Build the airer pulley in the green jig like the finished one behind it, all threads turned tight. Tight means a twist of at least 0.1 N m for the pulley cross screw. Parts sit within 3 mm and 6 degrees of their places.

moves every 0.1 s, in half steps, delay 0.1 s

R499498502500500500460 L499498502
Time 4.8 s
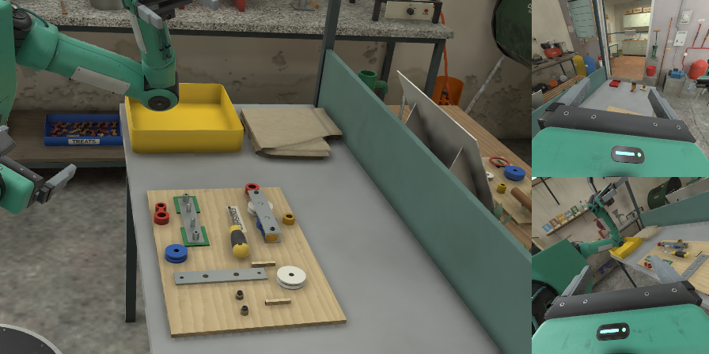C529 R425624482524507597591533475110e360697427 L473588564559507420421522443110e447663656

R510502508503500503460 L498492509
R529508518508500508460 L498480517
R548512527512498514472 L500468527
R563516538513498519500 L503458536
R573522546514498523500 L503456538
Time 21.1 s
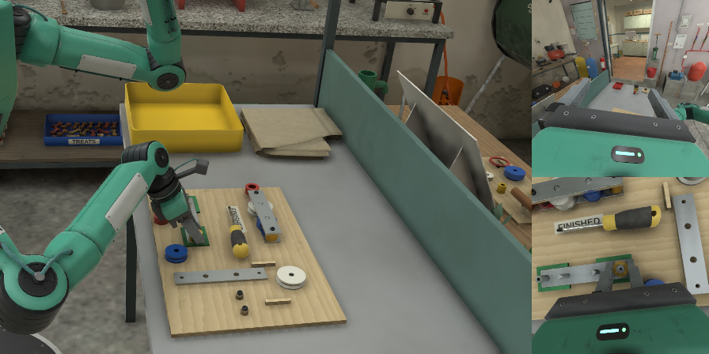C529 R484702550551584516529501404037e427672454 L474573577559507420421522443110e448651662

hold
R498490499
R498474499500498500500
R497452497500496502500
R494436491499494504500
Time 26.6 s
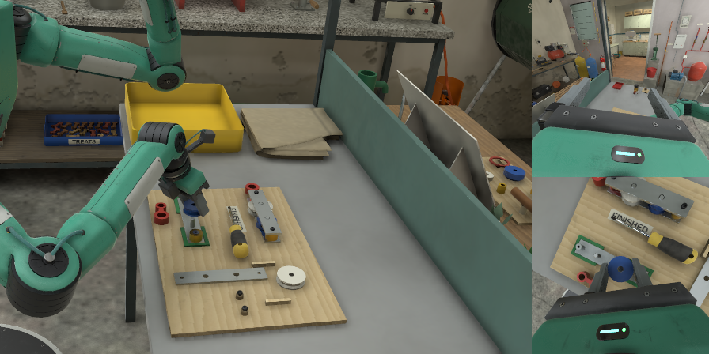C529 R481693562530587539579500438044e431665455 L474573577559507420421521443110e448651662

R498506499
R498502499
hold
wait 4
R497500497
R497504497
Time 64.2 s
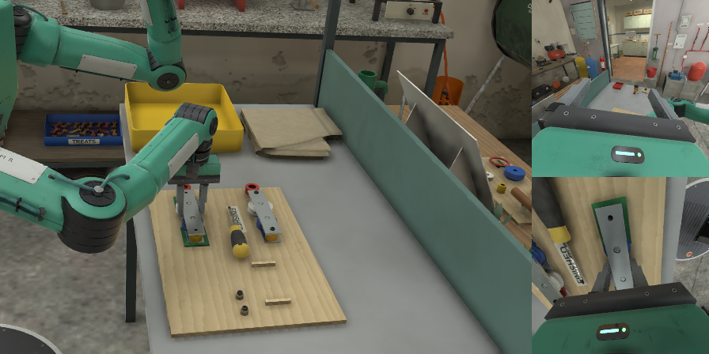C529 R478699568501600501403501474036e444650480 L474573577559507420421521443110e448651662

hold
hold
hold
R500494498
R498482499
R499470494500496500500
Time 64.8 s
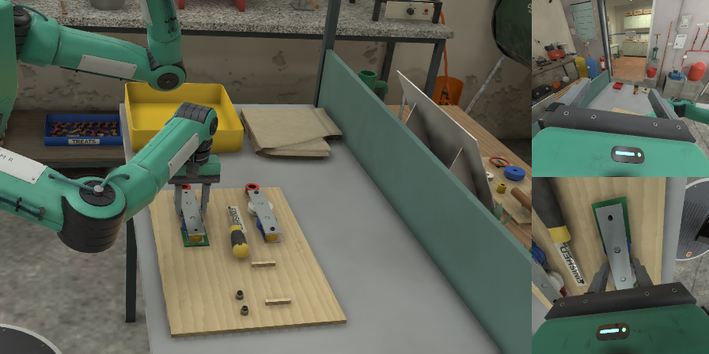C529 R478699568501600501403501474046e444650480 L474573577559507420421521443110e448651662

R501458487500486500500
R508454475500478500478
R518458454500470500500
R526470440500466500500
R529482433500464500500
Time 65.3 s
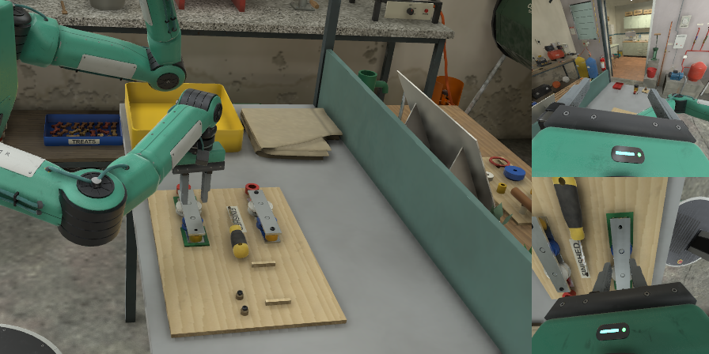C529 R481688561501600500410501456024e445643473 L474573577559507420421521443110e448651662

R528492431500464500500
R530496429500464500500
R530498429500464500500
R530498431500464500500
R530498431500464500500
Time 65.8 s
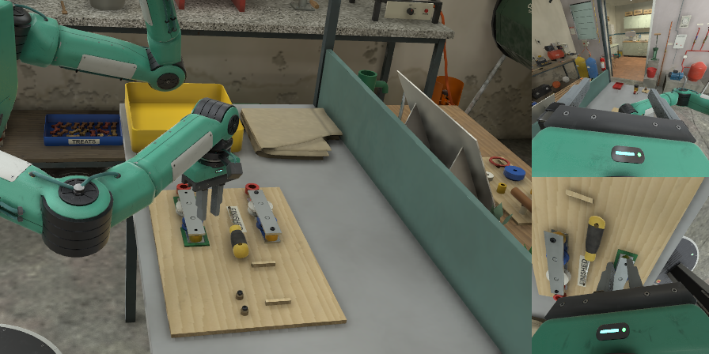C529 R490687542500600501431501428024e442640461 L474573577559507420421521443110e448651662

R528498429500464500500
R528498429500464500500
R530498431500464500500
R530498431500466500500
R528500431500464498500
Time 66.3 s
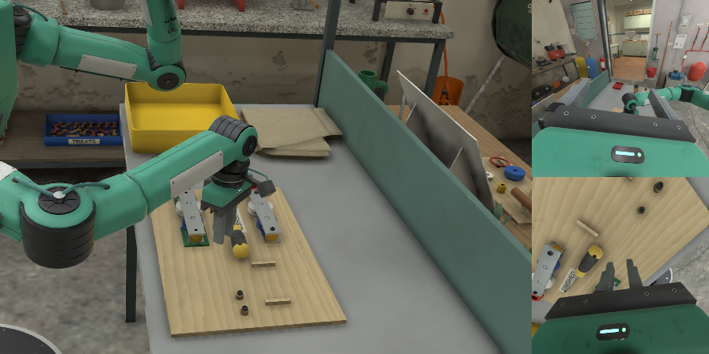C529 R500687523500600501460501408024e438638451 L474573577559507420421522443110e448651662

R528506431500464498500
R527512436500466500500
R522522447500468500500
R514532464500472500500
R507532480500480498500
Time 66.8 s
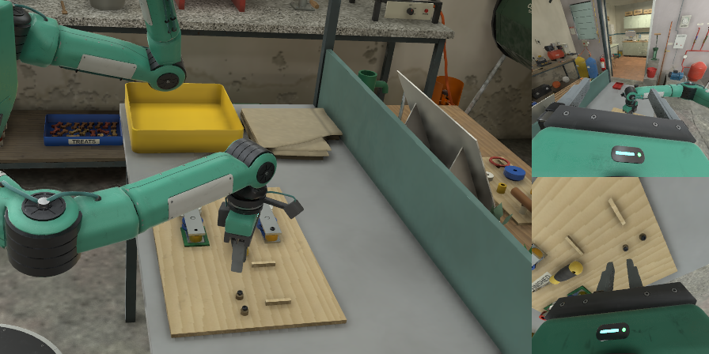C529 R507692506500600501491501400024e435639446 L474573577559507420421522443110e448651662

R500524494500488498500
R498514499500494500500
R498506500500496500500
hold
hold
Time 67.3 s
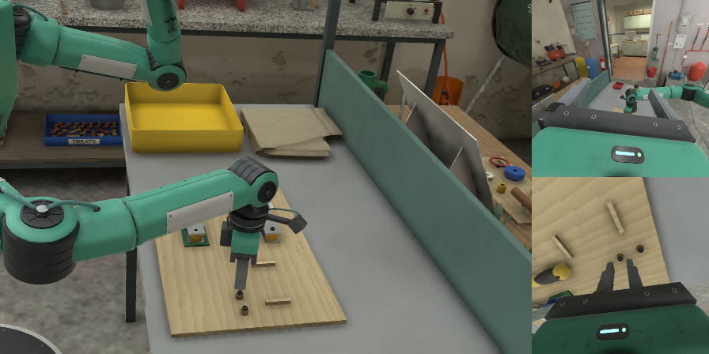C529 R508697505500600501500501400024e435640446 L474573577559507420421522443110e448651662

hold
R498506500
R498516500
R498522499
R500518498
R500512500
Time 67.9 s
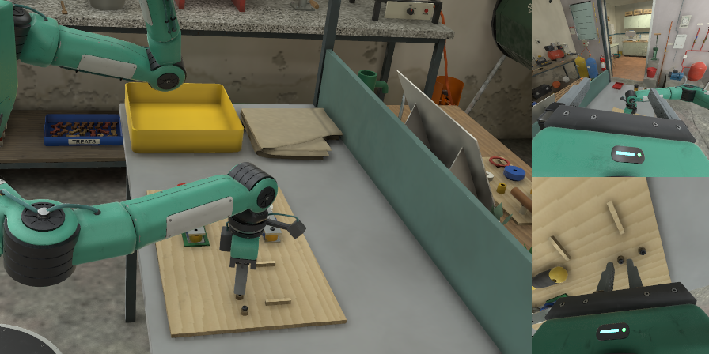C529 R508701505500600501500501400024e435642446 L474573577559507420421522443110e448651662

R498508500
hold
hold
R498498499500500498476
hold
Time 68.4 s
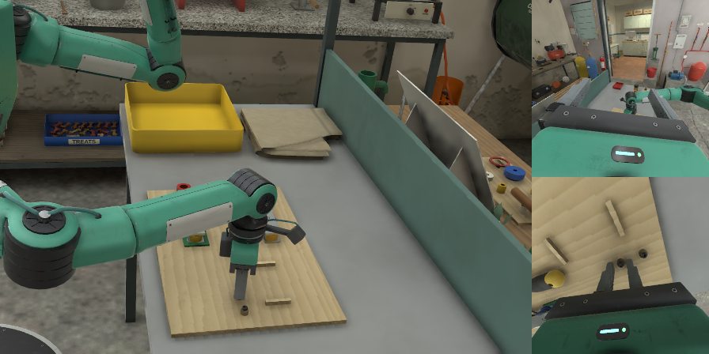C529 R508702505500600501500501400022e435643446 L474573577559507420421522443110e448651662

hold
hold
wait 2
R498486500
R498474500
R497458503500494500500
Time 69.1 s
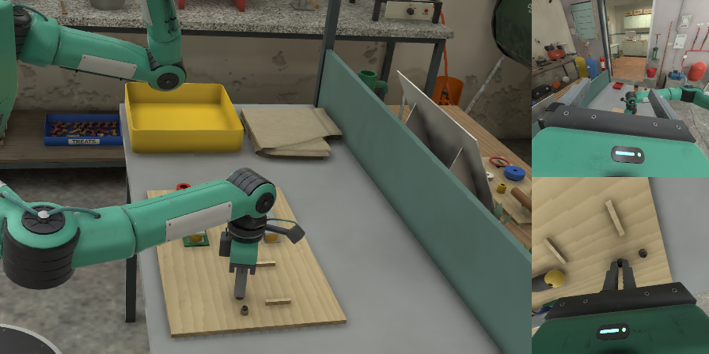C529 R508701505501600500500500400009e435642446 L474573577559507420421522443110e448651662

R494446508500486500500
R486438526500478500500
R477442549500472502500
R471458567499468502500
R467480576500466500500
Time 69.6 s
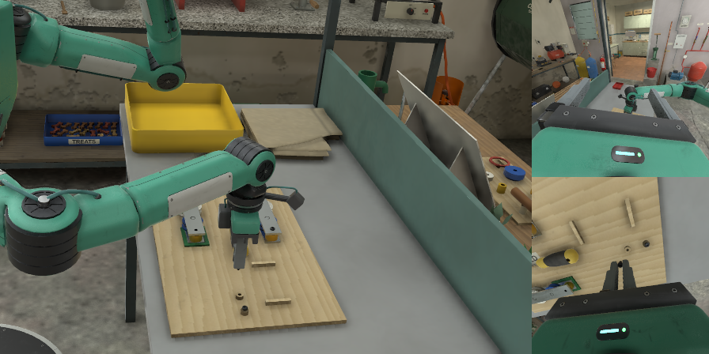C529 R505687513500600500519500402009e437635449 L474573577559507420421522443110e448651662

R466492579500466500500
R464496579500466500500
R464498581500464500500
R464498581502464500500
R464498579502466500500
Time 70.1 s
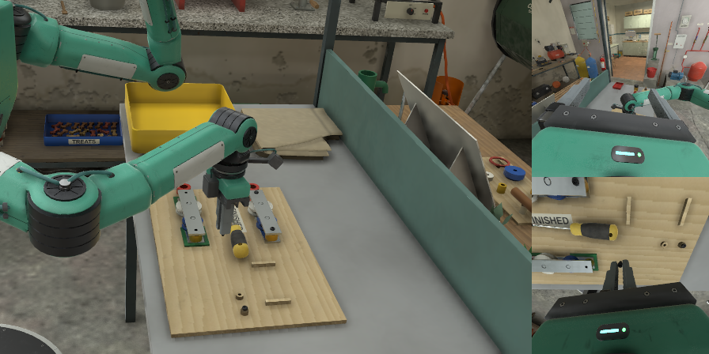C529 R495685535500600500551500414009e442635459 L474573577559507420421522443110e448651662

R464500579500466500500
R464498579500466500500
R464498579500466500500
R464498579500464502500
R464498579502464501500
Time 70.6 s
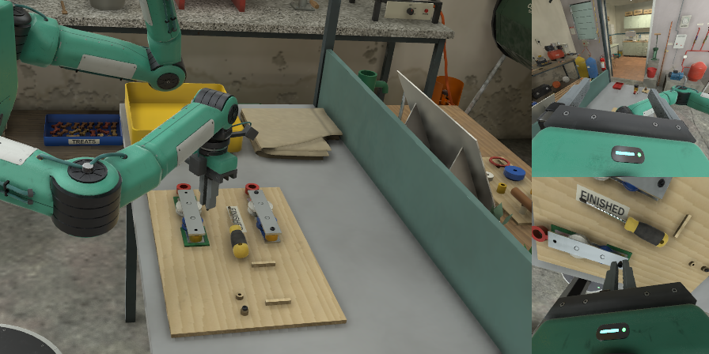C529 R485685557500600500576500435009e446635474 L474573577559507420421521443110e448651662

R464498579502466500500
R464500579500466500500
R465502577500466500500
R468508570502468500500
R474518554502472500500
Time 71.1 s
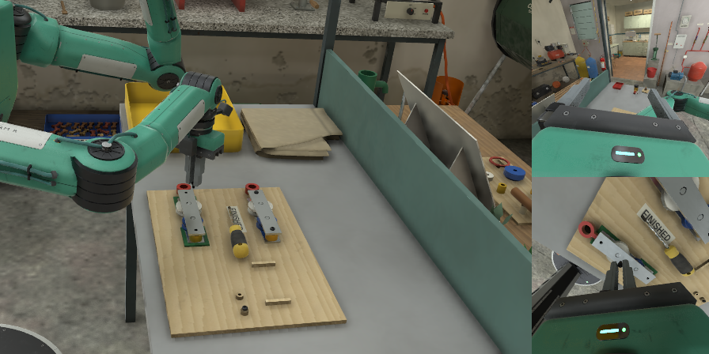C529 R476686579499600500593501464009e448635491 L474573577559507420421521443110e448651662

R482526533500478500500
R489524515500484500500
R495518503500490500500
R498510499
R498506499
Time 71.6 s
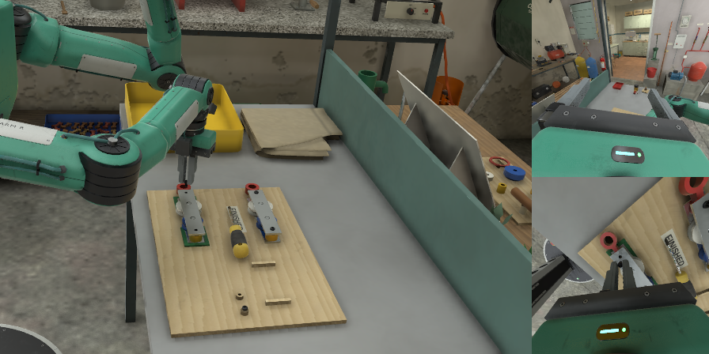C529 R472692586499600500598501480009e448638496 L474573577559507420421521443110e448651662

hold
hold
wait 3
R499498496
hold
hold
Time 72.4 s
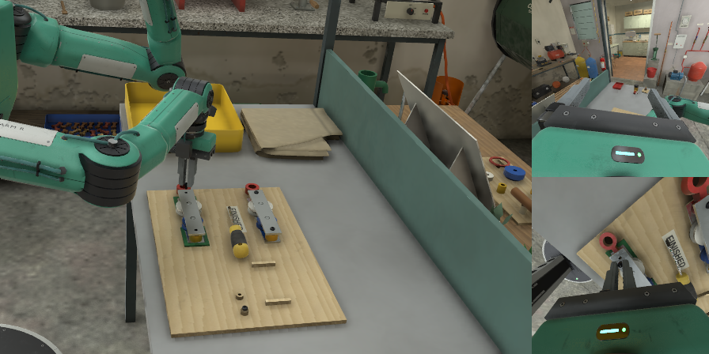C529 R473693586499600500598501480009e448638495 L474573577559507420421521443110e448651662

hold
R498498500
R497502503502500500500
R497506503
R498508500502500500500
R498506500
R498504499
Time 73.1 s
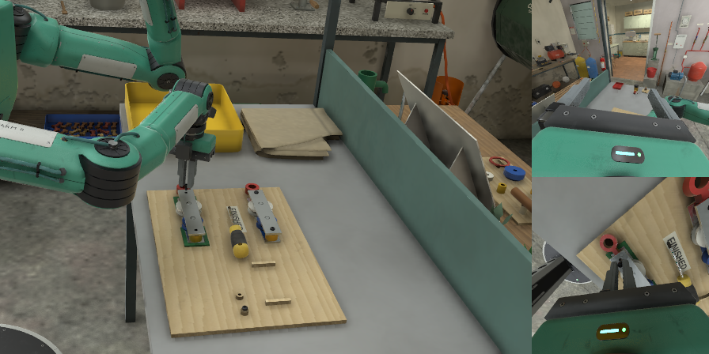C529 R473694586499600501598501480009e447639496 L474573577559507420421521443110e448651662

R498504499
hold
R500502498
hold
R498502499
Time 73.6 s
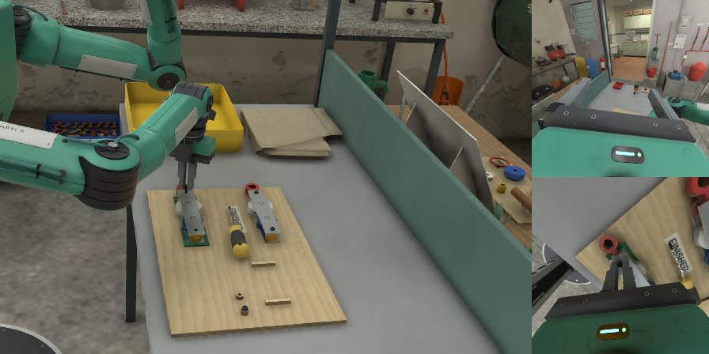C529 R473696586499600501598501480009e447640496 L474573577559507420421521443110e448651662

R498502499
R498502499
R498502499
R498504499
R497504497
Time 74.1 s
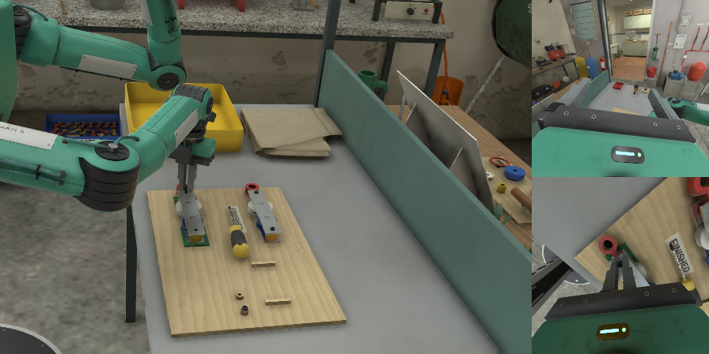C529 R473697587499600502598501480010e447640496 L474573577559507420421521443110e448651662

R497502497
hold
hold
R497500497500526500500
R497500497500554500500
R497502497500578500500
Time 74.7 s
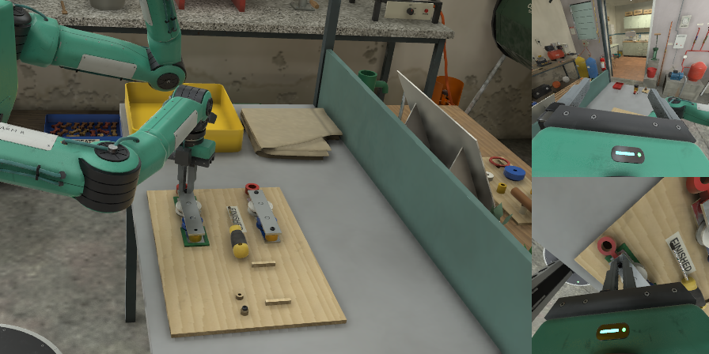C529 R473697587500600502594501467009e447641495 L474573577559507420421521443110e448651662

R497502497498598500500
R497502497499608502500e495522505
R497502497500608502500
R497502497500608500500
R497502497498608500500
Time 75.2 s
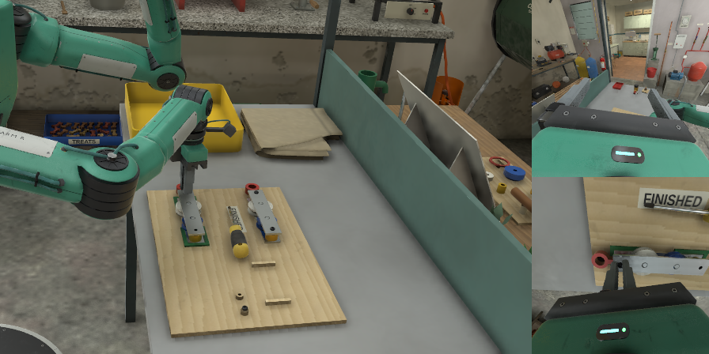C529 R473697587500600502529502404009e446645496 L474573577559507420421521443110e448651662

R497502497499610502500
R497502497500610502500
R495502497500608502500e493528506
R495502497499608502500
R495504497499608502500
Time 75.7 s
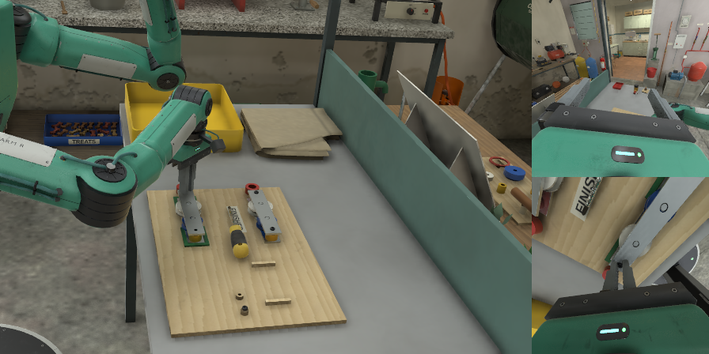C529 R473697587500600502432501426009e445651497 L474573577559507420421521443110e448651662

R495504497500606500500
R495504497500588500500
R495504497499566502510
R497504497499536502508
R498504499500512502500
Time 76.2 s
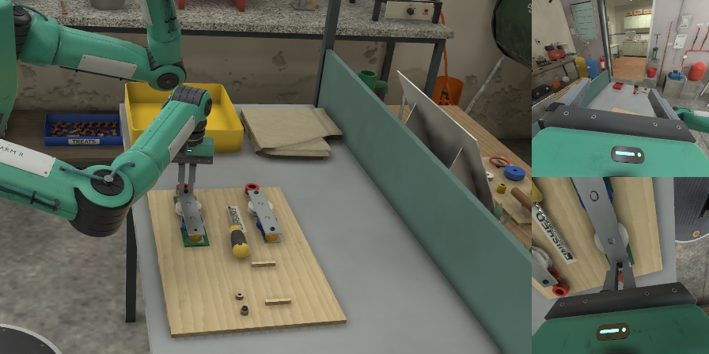C529 R473697586500600501400500497019e443655498 L474573577559507420421522443110e448651662

hold
R496496499500496500500
R496496499500474500500
R498498499500448500500
R500498498500422498500
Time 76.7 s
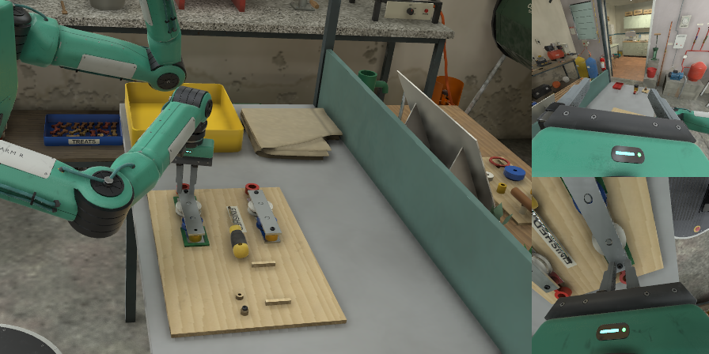C529 R472698587499600501401499485017e444654498 L474573577559507420421521443110e448651662

R500496498501402498500
R498496499502394500500
R498496499500394500500
R498498499500394500500
R498498499501392498500e504488499
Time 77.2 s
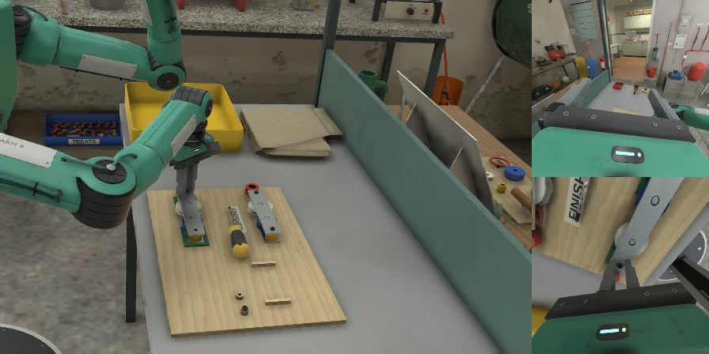C529 R472698586499600501454501411017e446647496 L474573577559507420421521443110e448651662

R500498498501392498500
R500496498502392500500
R498496499500392500500
R498498499500392498500
R498498499502392500500
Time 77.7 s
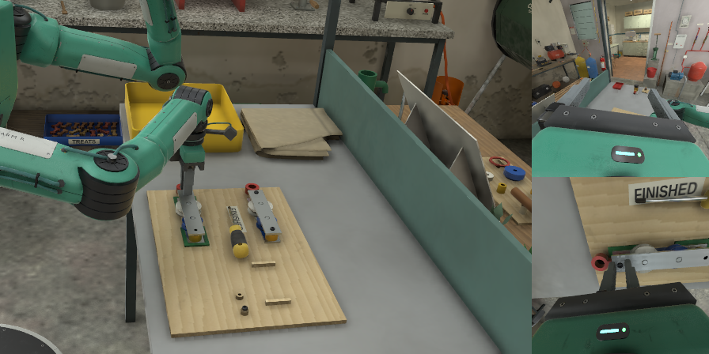C529 R473698587500600501553501415017e447643496 L474573577559507420421521443110e448651662

R498498499502392500500
R498498499501392498500
R498498499500392498500
R500496498500392498500
R500496498500392500500
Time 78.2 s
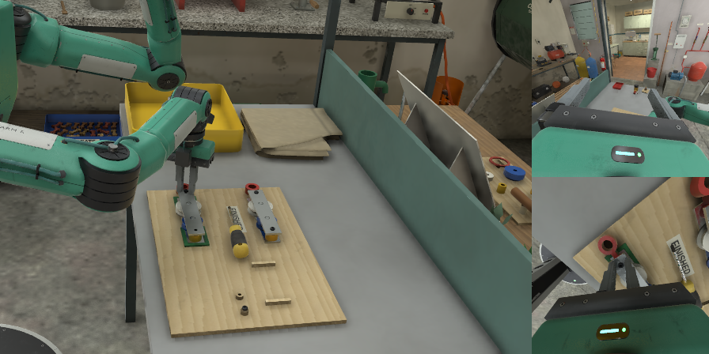C529 R473698586500600501600500503017e447639496 L474573577559507420421521443110e448651662

R498498499500394500500
R498498499500394500500
R498496499500392500500
R498496499502392500500
R498498499501392498500
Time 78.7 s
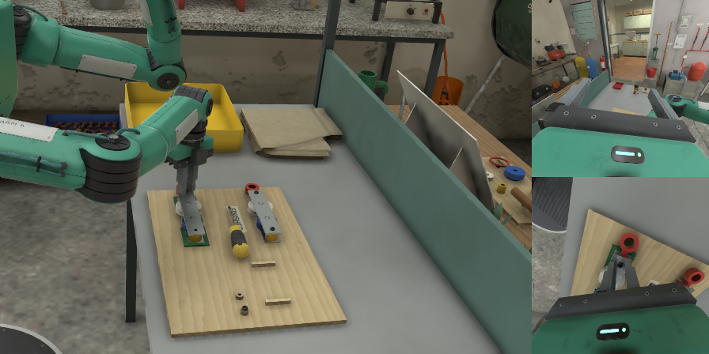C529 R473697586499600501558500581017e448636496 L474573577559507420421521443110e448651662

R498500499500392498500
R498498499500392498500e499504504
R498496499500392500500
R498498499500392500500
R498500499500396498500
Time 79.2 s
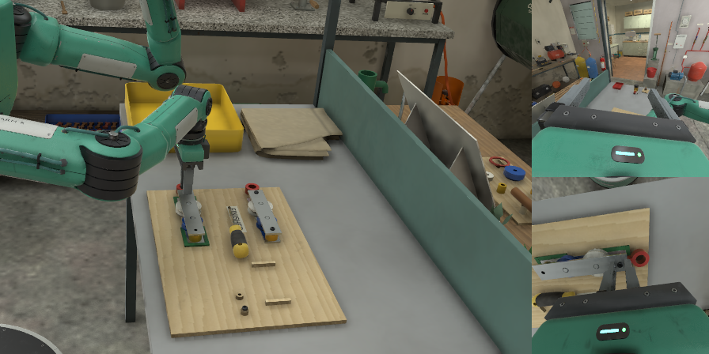C529 R472697586499600501450499587017e448635496 L474573577559507420421522443110e448651662

R500498498500412498500
R498496499500436500500
R498496499502466500500
R498498499502488500500
R498498499500498500500
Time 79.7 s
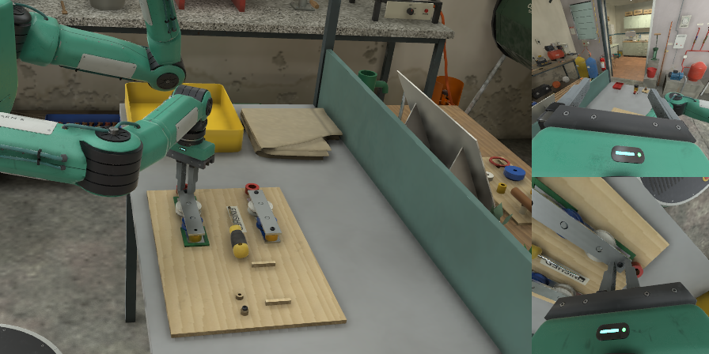C529 R473697587500600502410499543017e448633495 L474573577559507420421521443110e448651662

R498498499500500500483
hold
hold
hold
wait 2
R498498499500526500500
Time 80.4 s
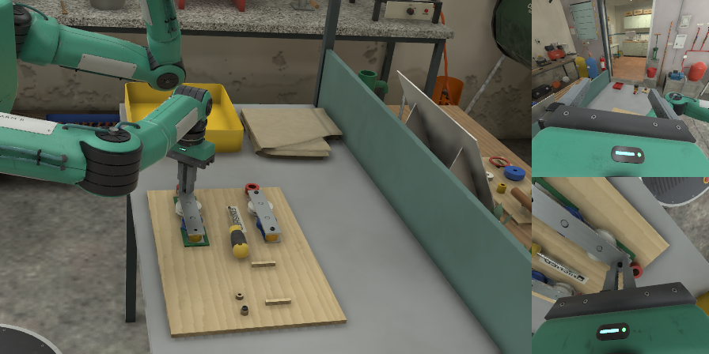C529 R473697587500600502410499543009e448633495 L474573577559507420421521443110e448651662

R498498499500554500500
R498498499500580502500
R498498499500598502500
R498498499500606502500
R498498499500608500500
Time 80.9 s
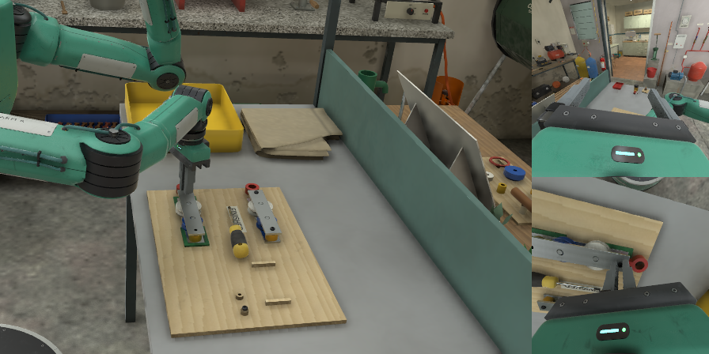C529 R473697587500600501456498590009e448634496 L474573577559507420421521443110e448651662

R498498499500608500500
R498498499500608502500
R498500499500608502500
R498500499500608500500e498518500
R498500499500606500500
